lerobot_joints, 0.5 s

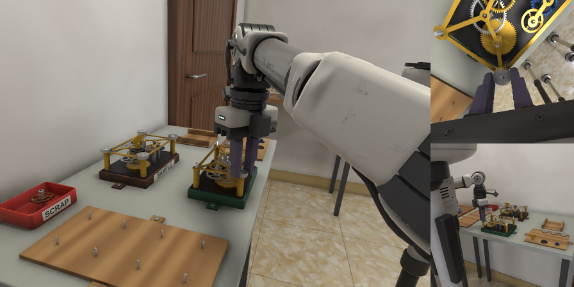R joints -76 95 69 137 71 100 156, 545 41 81, 0 0 -100, -62 -78 0, 23. Torso joints 525. Base. Camera 470 513 294, 25 -91 -33, -96 -29 6
{"j1.pos": -76.5, "j2.pos": 95.1, "j3.pos": 69.4, "j4.pos": 136.9, "j5.pos": 71.1, "j6.pos": 100.2, "j7.pos": 155.6, "grip.pos": 21, "t1.pos": 525.5, "forward.pos": 0.0, "left.pos": 0.0, "turn_left.pos": 0.0}

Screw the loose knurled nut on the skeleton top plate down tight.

{"j1.pos": -76.4, "j2.pos": 94.8, "j3.pos": 69.4, "j4.pos": 136.8, "j5.pos": 71.3, "j6.pos": 100.5, "j7.pos": 157.3, "grip.pos": 35, "t1.pos": 525.6, "forward.pos": 0.0, "left.pos": 0.0, "turn_left.pos": 0.0}
